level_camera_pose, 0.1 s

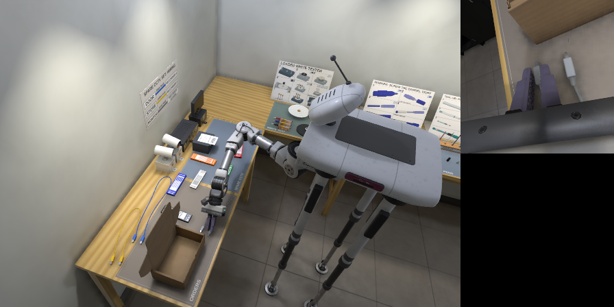R -26 1242 737, -15 69 -71, -90 20 38, 10. Base. Camera 1276, 4 70 71, 100 -6 0
R494811434485569429410520538010 B500500500

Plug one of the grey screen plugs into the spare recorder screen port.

R496811433473572435408501539010
